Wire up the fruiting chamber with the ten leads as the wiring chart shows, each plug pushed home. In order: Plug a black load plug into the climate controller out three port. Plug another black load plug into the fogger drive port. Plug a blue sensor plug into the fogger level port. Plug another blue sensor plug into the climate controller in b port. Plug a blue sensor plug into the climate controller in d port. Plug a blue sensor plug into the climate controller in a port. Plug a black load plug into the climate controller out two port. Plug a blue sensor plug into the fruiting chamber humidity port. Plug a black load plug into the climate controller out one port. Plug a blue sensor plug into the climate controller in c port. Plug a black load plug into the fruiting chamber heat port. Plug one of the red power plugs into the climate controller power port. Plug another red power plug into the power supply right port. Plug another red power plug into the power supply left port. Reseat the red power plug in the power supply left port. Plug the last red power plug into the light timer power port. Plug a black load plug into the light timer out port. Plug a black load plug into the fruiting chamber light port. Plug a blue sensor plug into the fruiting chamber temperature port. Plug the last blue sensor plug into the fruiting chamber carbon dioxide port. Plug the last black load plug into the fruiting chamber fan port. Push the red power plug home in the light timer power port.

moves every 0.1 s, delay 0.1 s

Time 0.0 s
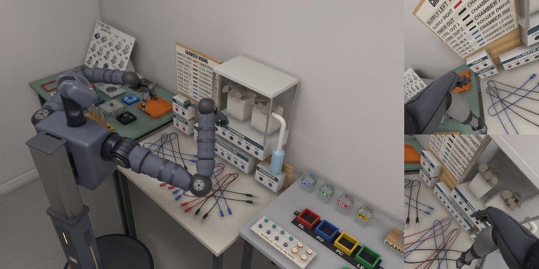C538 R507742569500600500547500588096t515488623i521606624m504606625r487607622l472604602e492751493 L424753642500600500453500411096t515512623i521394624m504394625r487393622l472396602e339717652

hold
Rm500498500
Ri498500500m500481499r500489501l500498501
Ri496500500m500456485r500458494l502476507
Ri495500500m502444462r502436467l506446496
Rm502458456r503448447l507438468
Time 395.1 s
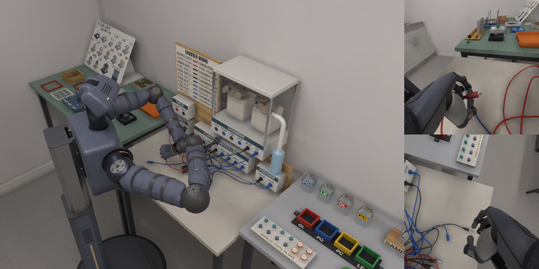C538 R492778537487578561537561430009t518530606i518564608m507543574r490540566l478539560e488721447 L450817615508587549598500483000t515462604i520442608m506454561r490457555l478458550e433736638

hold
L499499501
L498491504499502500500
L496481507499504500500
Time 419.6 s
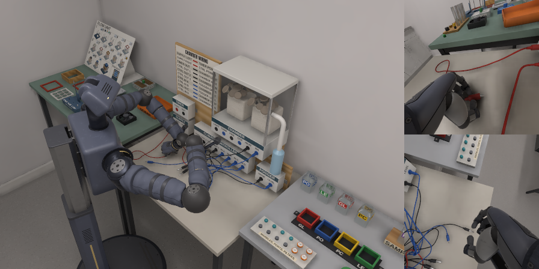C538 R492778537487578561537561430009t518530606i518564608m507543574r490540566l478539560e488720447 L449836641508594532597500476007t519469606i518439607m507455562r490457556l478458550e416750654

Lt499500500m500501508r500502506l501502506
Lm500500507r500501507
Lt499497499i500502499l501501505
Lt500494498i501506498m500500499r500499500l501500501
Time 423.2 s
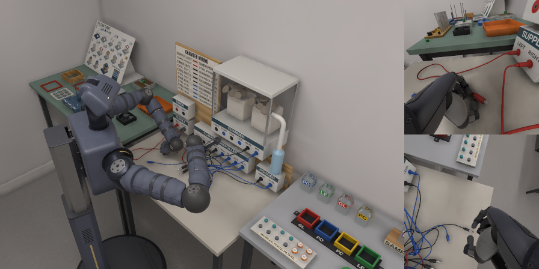C538 R493778537487578561537561430009t518530606i518564608m507543574r490540566l478539560e488720447 L450834644523588542588500452010t517470607i517435610m506457574r490460566l479461559e417748654

L492485498500514499500i500502498
L491490498501517500500
L491493499501518500500i500501499
L491495499500518500500
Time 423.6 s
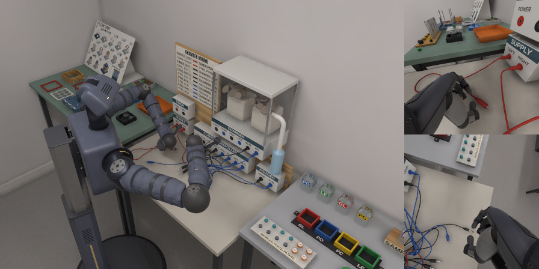C538 R492778537487578561537561430009t518530606i518564608m507543574r490540566l478539560e488720447 L448828643530587538579499439010t517470607i517435609m506457574r490460566l479461559e413742657

L491495498500518500500
L491495498501517499500
L492495498501516499500
L494496498500511500500
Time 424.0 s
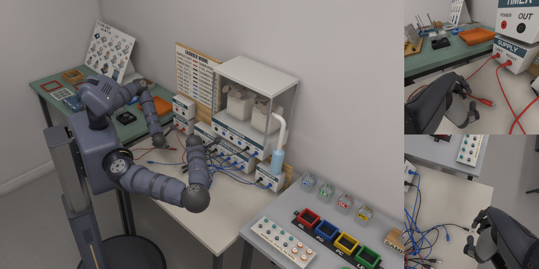C538 R492778537487578561537561430009t518530606i518564608m507543574r490540566l478539560e488720447 L445825642540587529560500420010t517470607i517436608m506457574r490460566l479461559e409737660

L498498499500505500500
hold
hold
L505504503500506501500
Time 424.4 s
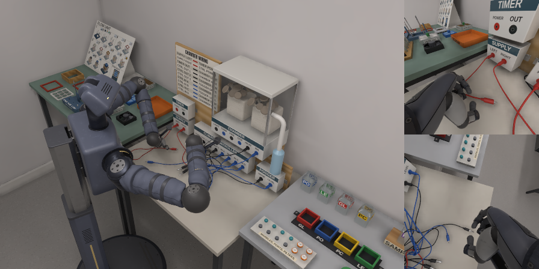C538 R492778537487578561537561430009t518530606i518564608m507543574r490540566l478539560e488720447 L443824641544586524549500413010t517470607i517436608m506457574r490460566l479461559e407736661

L510508506499513501500
L513509508499515501500e486504507
L514509508500516501500e481509510
L513512508500516501500e483510508
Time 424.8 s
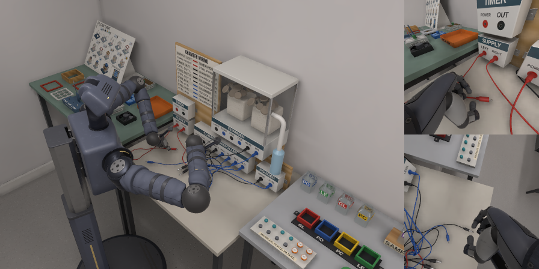C538 R492778537487578561537561430009t518530606i518564608m507543574r490540566l478539560e488720447 L447827643546587517535499406010t517470607i517436608m506457574r490460566l479461559e404736663

L512514507500515501500e485509507
L509515506500511501500e486514505
L506515503500507501500e488516504
L503513502e492515502
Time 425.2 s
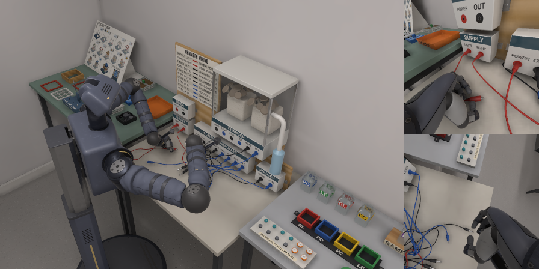C538 R492778537487578561537561430009t518530606i518564608m507543574r490540566l478539560e488720447 L452833646547588507514500401010t517470607i517436608m506457574r490460566l479461559e398741666

L501509500e494513501
L500504500e497507500
Le500501500
hold
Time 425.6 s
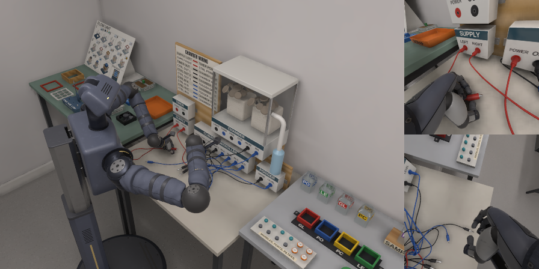C538 R492778537487578561537561430009t518530606i518564608m507543574r490540566l478539560e488720447 L453836646546588506512500401009t517470606i518436608m506457574r490460566l479461559e395746666

Lt500497500i500504500
Lt500496500i501505500
hold
Lt500497500i501505500
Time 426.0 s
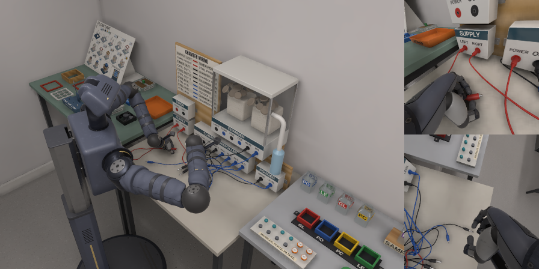C538 R492778537487578561537561430009t518530606i518564608m507543574r490540566l478539560e488720447 L453836646546588506512500401006t518468606i518438608m506457574r490460566l479461559e395746666

Lt500503500i500503500
Lt501492496i502510495m500500499r500500499l500500499
Lt502481489i504519487m500500497r500500497l500500497
Lt503472482i505524481
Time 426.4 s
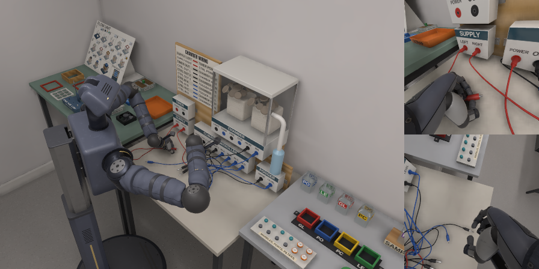C538 R492778537487578561537561430009t518530606i518564608m507543574r490540566l478539560e488720447 L453836646546588506512500401003t518468606i519442608m506457574r490460566l479461559e395746666

Lm500500497r500500497
Lt503474482m500500497r500500497l501500498
Lt503476484i505522484m500500497l501499498
L500501500i505523484m500500497r500500497l500499498
